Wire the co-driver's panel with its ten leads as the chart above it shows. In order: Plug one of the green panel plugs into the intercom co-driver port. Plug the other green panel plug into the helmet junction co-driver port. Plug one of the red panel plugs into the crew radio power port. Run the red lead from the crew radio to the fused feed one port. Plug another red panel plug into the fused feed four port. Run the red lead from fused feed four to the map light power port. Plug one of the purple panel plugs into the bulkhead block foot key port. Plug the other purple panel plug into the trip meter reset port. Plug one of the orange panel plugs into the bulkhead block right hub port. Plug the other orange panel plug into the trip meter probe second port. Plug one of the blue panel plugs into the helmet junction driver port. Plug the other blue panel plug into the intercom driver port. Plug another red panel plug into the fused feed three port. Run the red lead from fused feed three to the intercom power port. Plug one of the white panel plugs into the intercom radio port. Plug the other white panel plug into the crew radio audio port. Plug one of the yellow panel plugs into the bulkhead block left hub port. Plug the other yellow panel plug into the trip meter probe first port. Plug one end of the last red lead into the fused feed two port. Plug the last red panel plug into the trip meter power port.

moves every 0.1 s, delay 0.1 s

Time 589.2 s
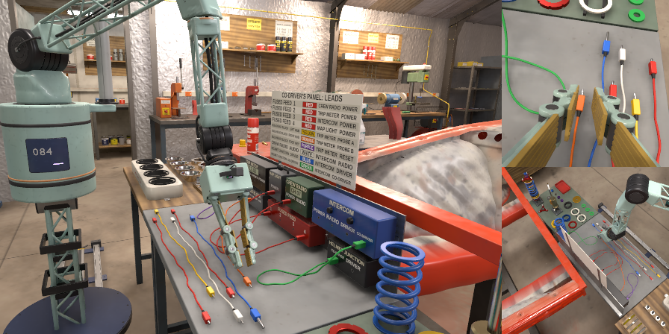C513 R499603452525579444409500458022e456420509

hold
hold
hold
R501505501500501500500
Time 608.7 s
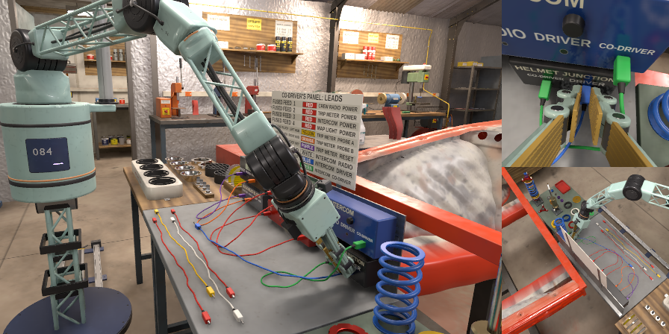C513 R559603446554580525542500409013e445455476

hold
hold
R499500499
R497497499
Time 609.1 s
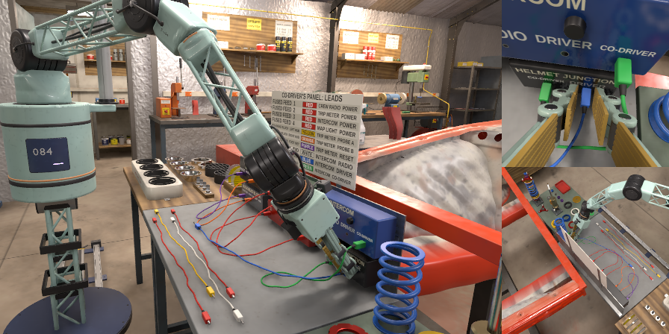C513 R560603446556579526541500409024e445455476

R494492497500499500500
R488483494
R483475491500498500500
R476466490500496500500
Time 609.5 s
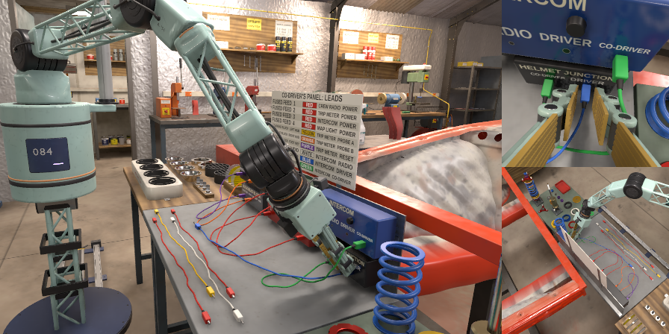C513 R556598444556579526542500409024e442447474

R472462489501495501500
R469462492501493501500
R467467498501490501500
R466478510501487502500
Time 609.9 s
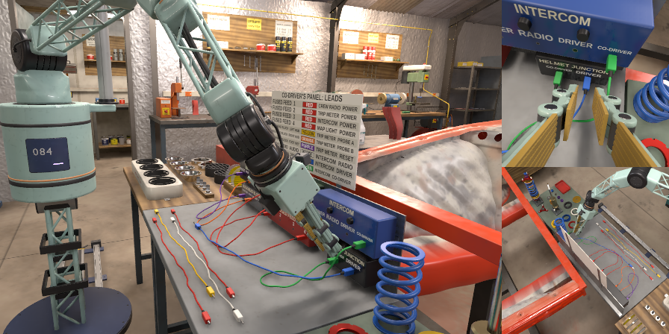C513 R544583440555578529548498413024e434431470

R466488521501484502500
R466499532502481502500
R464504539502480502500
R463506543502479502500
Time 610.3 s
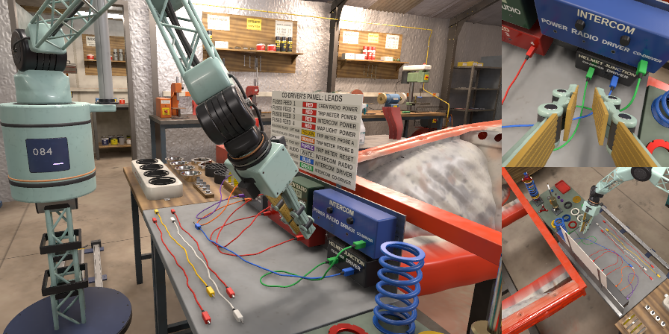C513 R531579448548579538564498423024e431425469

R463505544502479501500
R463505544501479502500
R462504544501479502500
R462503545502478502500
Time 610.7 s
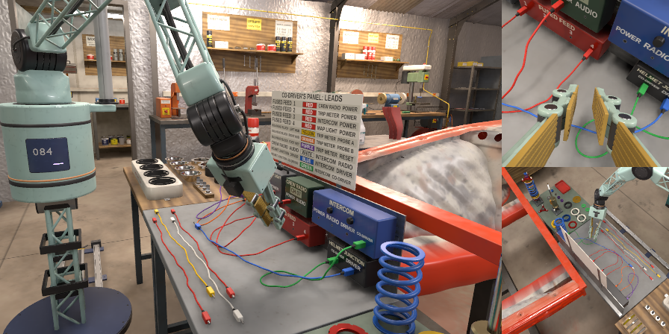C513 R513581469534579551585497447024e432419472

R462504544502478502500
R463504544501479503500
R463504544501479503500
R462504544501479503500
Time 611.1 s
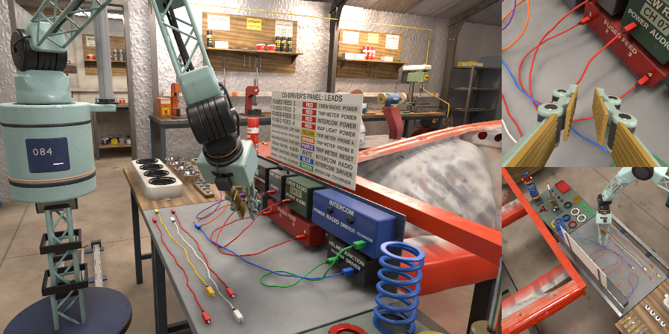C513 R497583487518579558597498474024e435414478

R462505544501479502500
R463506543501479502500
R464510542501479503500
R465515541501479503500
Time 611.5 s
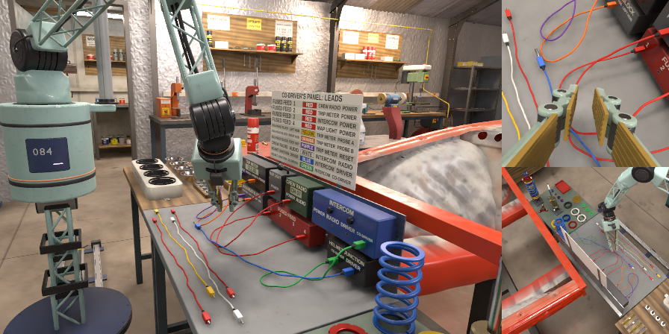C513 R482585504502580561600498499024e438412484

R466519540501479502500
R469522536501480502500
R472525532500481502500
R478525526500484502500
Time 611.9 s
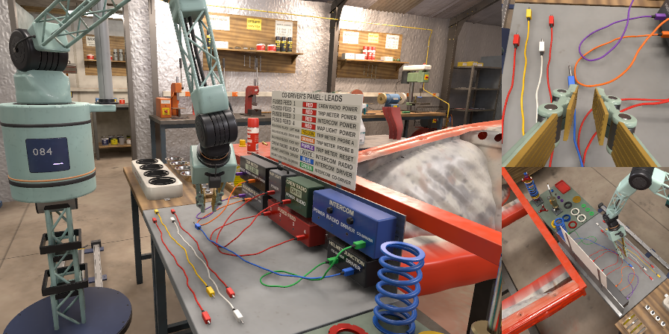C513 R467594522482579559595499531024e448417495

R484522520500487501500
R491516512500491501500
R496510506500495501500
R499505502
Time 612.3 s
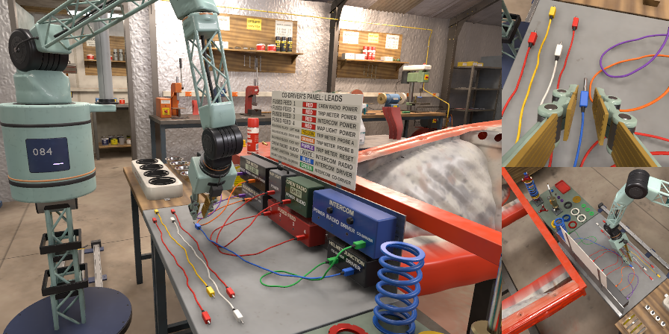C513 R461602529472579555589500546024e453424500

hold
hold
hold
R500504500
R500509501
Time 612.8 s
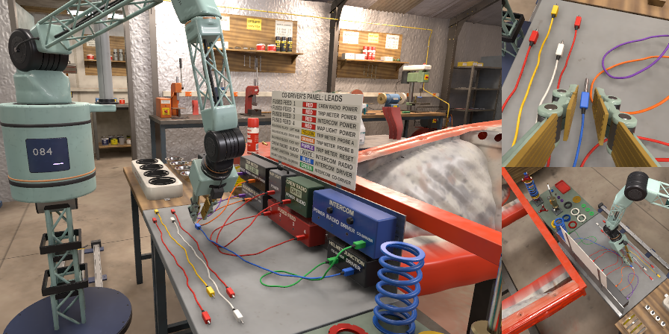C513 R460603530471579555588500547024e453425500

R500515501
R500518501
R500516501
R500511501499499499500
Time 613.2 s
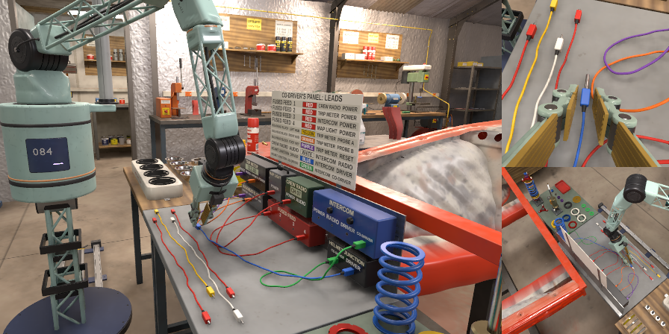C513 R461610530471578555588500547024e455431500

hold
R500501500
hold
R500500500500500500476
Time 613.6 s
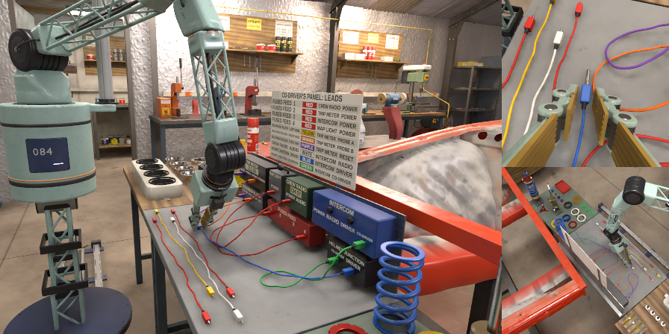C513 R460612530471579554588500548024e456432500

hold
hold
hold
hold
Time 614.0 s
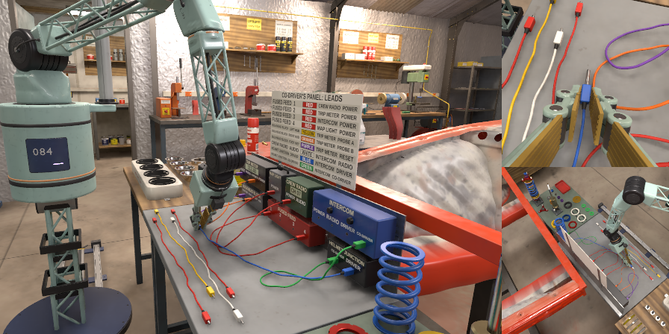C513 R460612530471579554588500548013e456432500

hold
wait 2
R500497500500501500500
R501492500
R503485497500503500500
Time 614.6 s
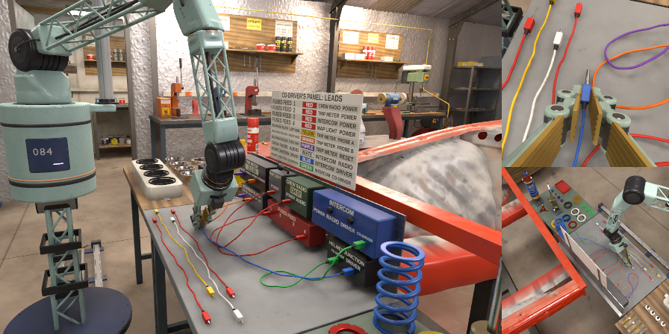C513 R461610530471579554588500547013e455430500

R506480492500506500500
R512474484501509500500
R518470478501512500500
R523468472501516501500
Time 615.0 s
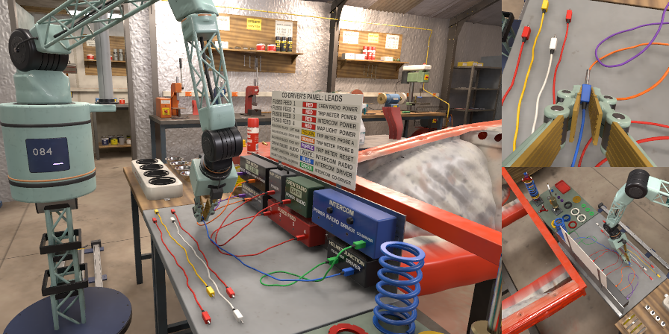C513 R466599524479579557594500535013e450421496

R526468467501518500500
R527468465501519500500
R528470465501519499500
R530473465501519499500
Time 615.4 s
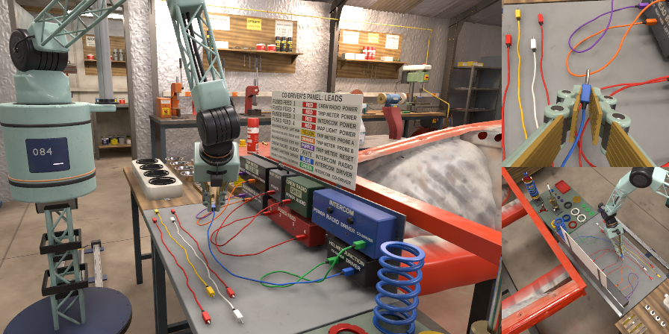C513 R477585509494579561600501509013e440412487

R532478464501519499500
R535485462501520499500
R537491461500520499500
R539495461500520498500
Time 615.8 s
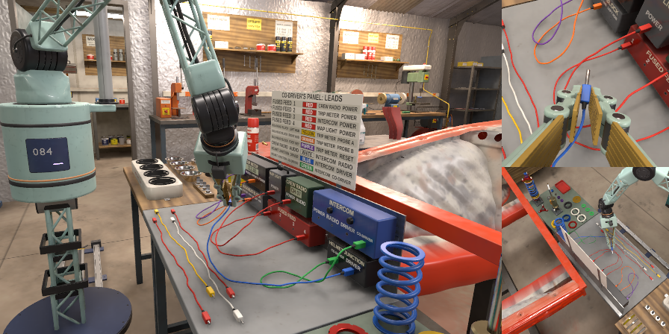C513 R490578495508579561599502484013e435410482

R539498461499520498500
R539498460499520498500
R539497460499520498500
R537497459499521498500
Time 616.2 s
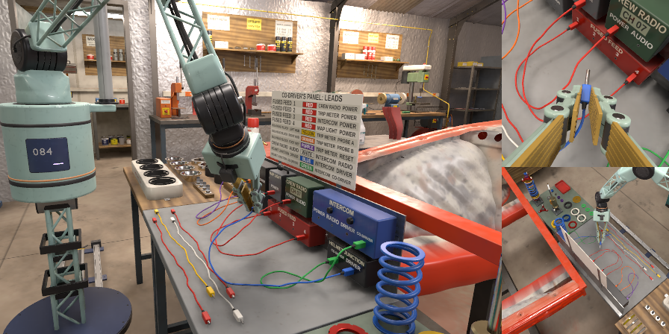C513 R509576476526579556589502455013e432415475

R534498457498521498500
R531496454498521497500
R528496453498520498500
R526498456499520498500
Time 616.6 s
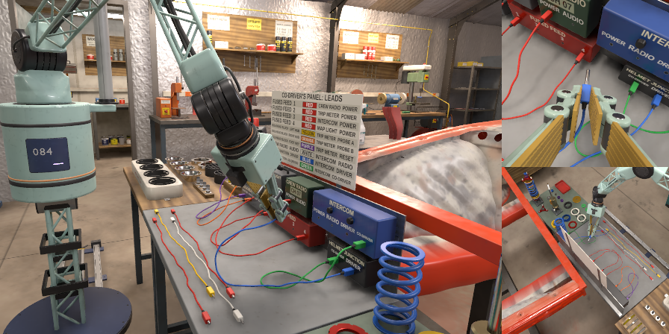C513 R522574456541579545572502431013e430419471

R526502461499520498500
R527508472498518498500
R528514485498516499500
R530517499498514499500
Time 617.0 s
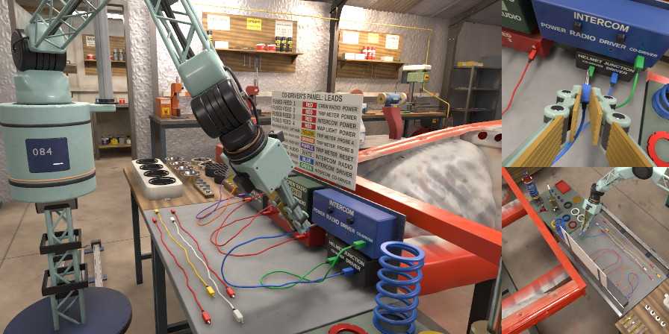C513 R534577444551579534553503415013e431424469

R530516507497512499500
R526512511497508499500
R521507511498505499500
R513503507
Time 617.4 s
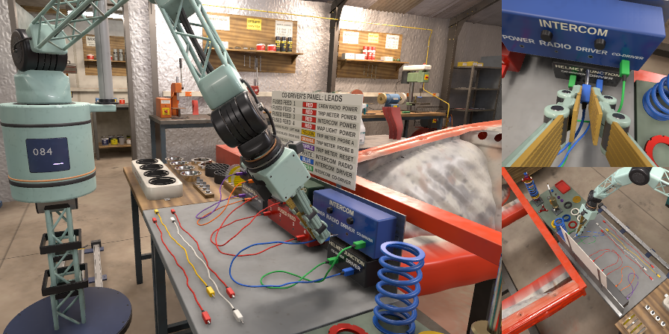C513 R545582447555579526542500409013e437427475

R508502505
hold
hold
hold
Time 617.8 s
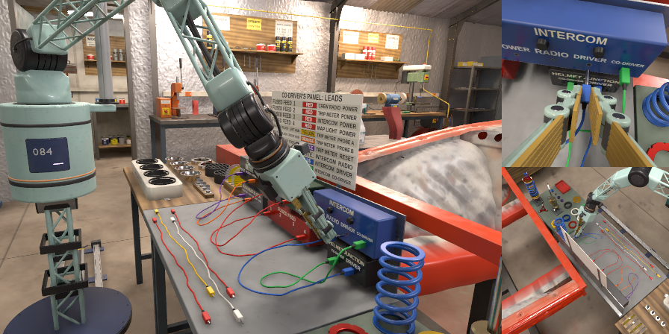C513 R547582448556579525542500409013e438427476

hold
R500500500
hold
R502500501
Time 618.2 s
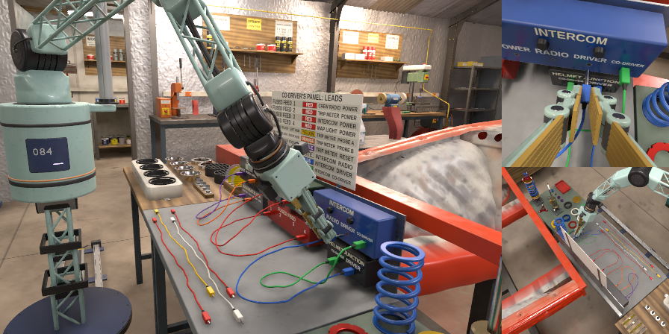C513 R547582448556579525542500409013e438427476

R504500502
R506500503
R509500504
R512500505
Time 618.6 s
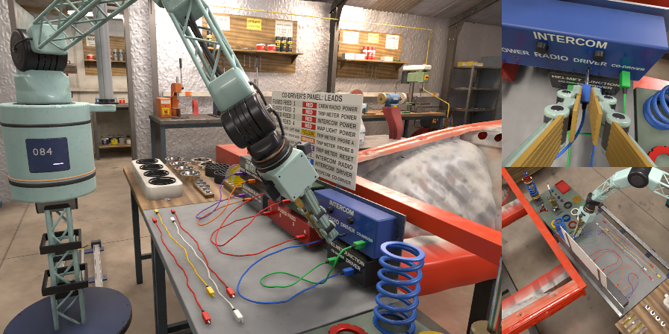C513 R549582449556579526542500409013e439428477

R514500507
R516500508
R518499508
R516500507
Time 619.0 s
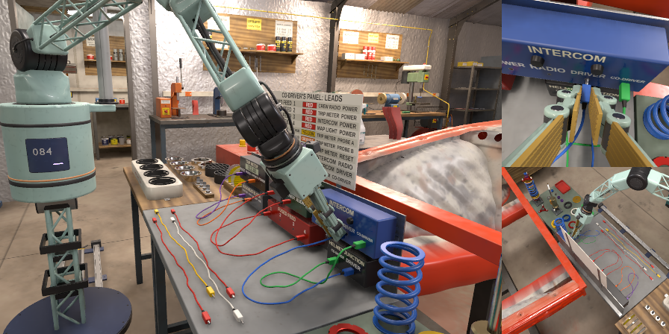C513 R554582452554580525542500409013e442430480

R514501506
hold
hold
R506501503
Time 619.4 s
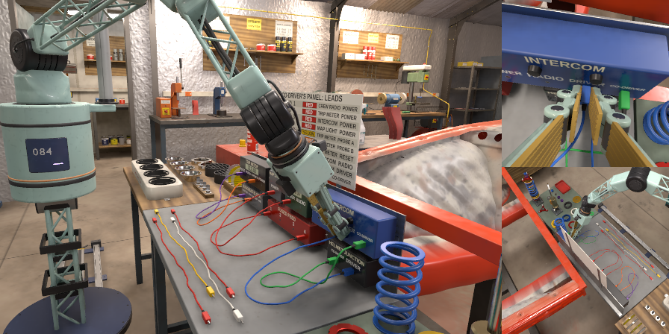C513 R556582453554581525542500409013e443430481

hold
R505500502501500499510
R503501501501500499505
R501501501501500499511
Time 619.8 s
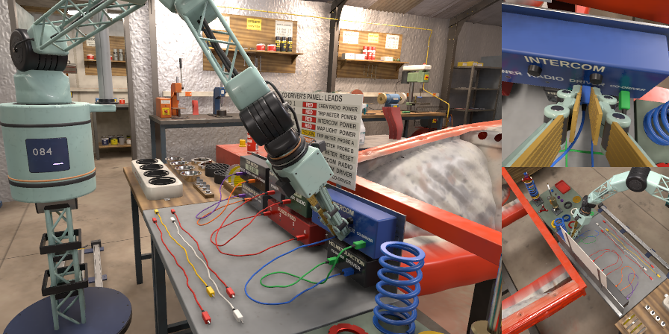C513 R557582453555580525542500409016e443431481

R498501500500500499500
hold
hold
R499499499
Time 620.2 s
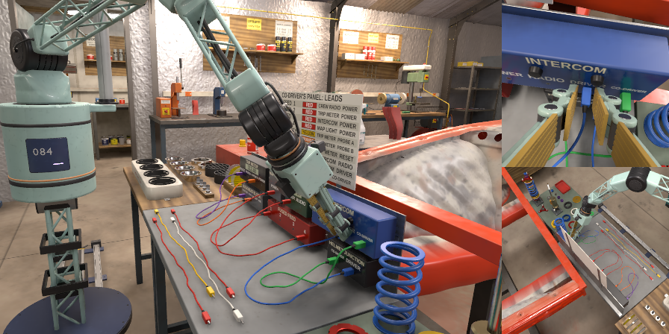C513 R557582453556579525542500409024e443431481

R497496498
R493491497500501500500
R487486495500502500500
R482484493500505500497
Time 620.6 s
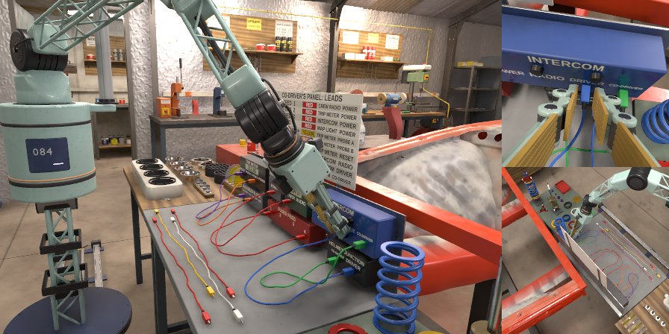C513 R554579452556579524540500408024e441426480

R477485492500508501500
R474491494501511501500
R473499496501515501500
R473506496500517501500
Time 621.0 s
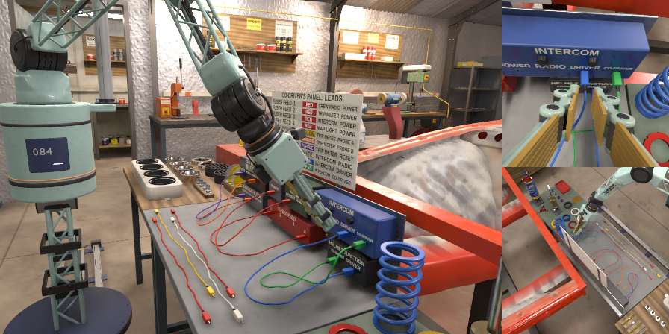C513 R543575448560578515524500403021e436414480

R475510498500516501500
R476510498500514501500
R477511498500514501500
R477510498500514501500
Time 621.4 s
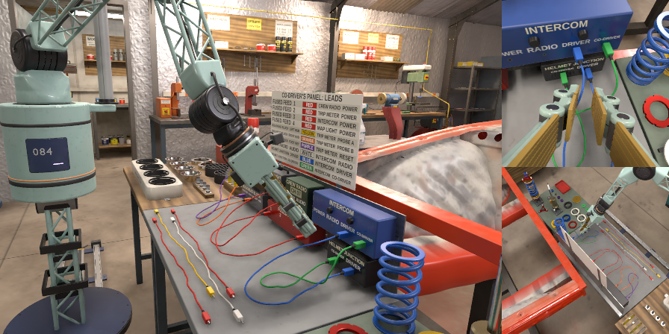C513 R532579447562578501500500400021e434409481

R478509498500514502500
R478509498500514502500
R478509498499514501500
R477510497499515501500
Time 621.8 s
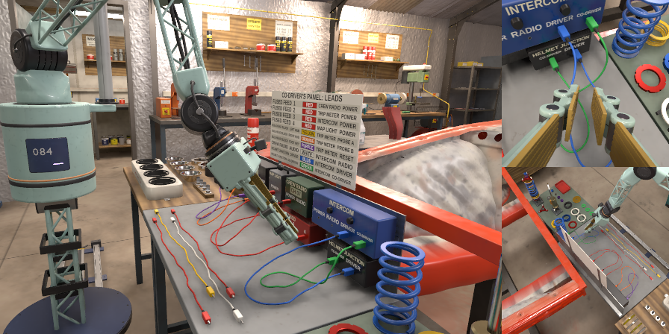C513 R522583446561578488480501402021e435407483

R476511497499516501500
R475511497500517501500
R473512496500519501500
R472512496499519501500
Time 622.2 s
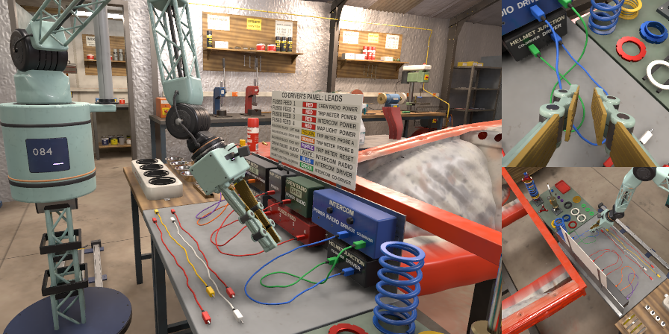C513 R512587445557579476459502409021e436407485

R471513497499519502500
R471512496499519502500
R472512495498520501500
R473513496498520501500
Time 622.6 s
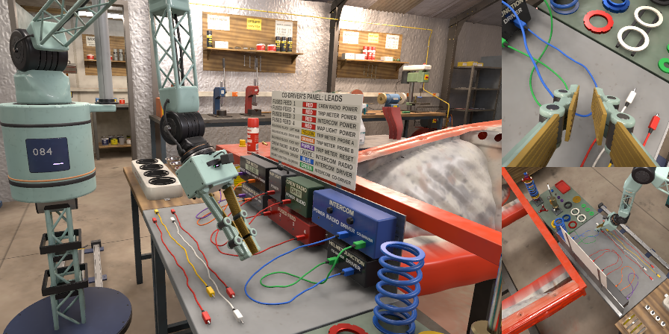C513 R498593443547579460433502425021e440410489

R477515496499519501500
R482517495499518502500
R489517494499516502500
R496515495498513501500
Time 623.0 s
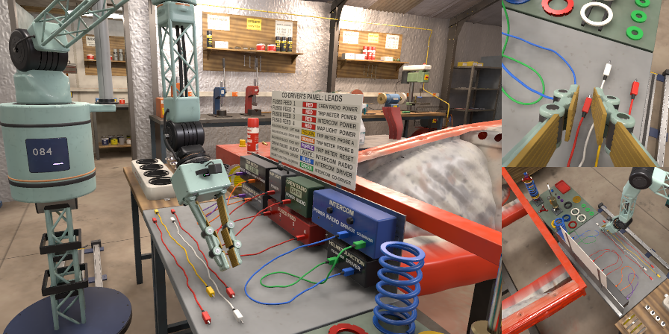C513 R490599441536579451418502442021e444414491

R499511496498510501500
R502508497499506501500
hold
hold
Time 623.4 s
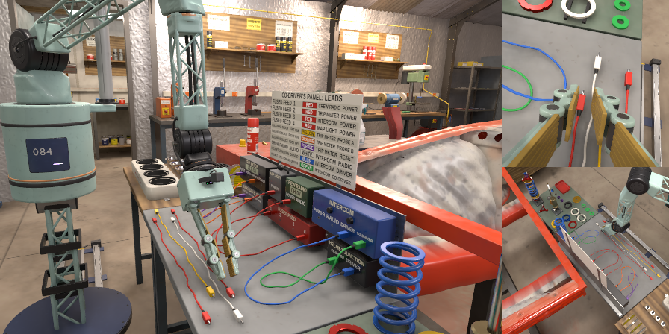C513 R489603440529579446412500452021e448419495

hold
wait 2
R501500500
R501500499
hold
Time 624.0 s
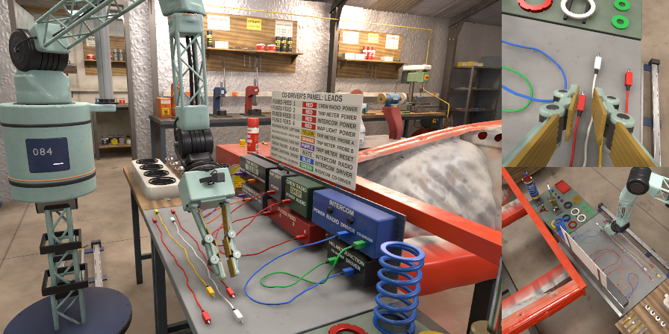C513 R489603440529579446412500452021e448419495

hold
hold
R501505501500502500500
R502510502500503500500
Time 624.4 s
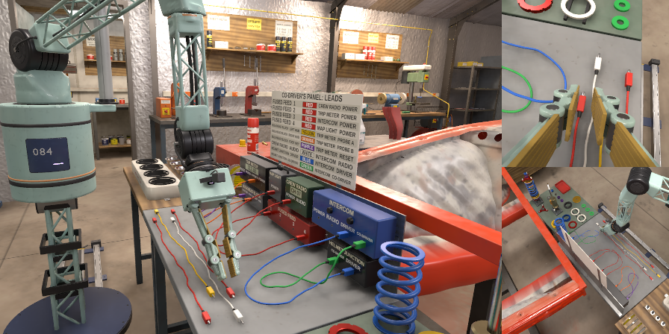C513 R489603440529579446412500453021e449420495

R503516502500503500500
R502518501500503500500
R501515500
R500510501
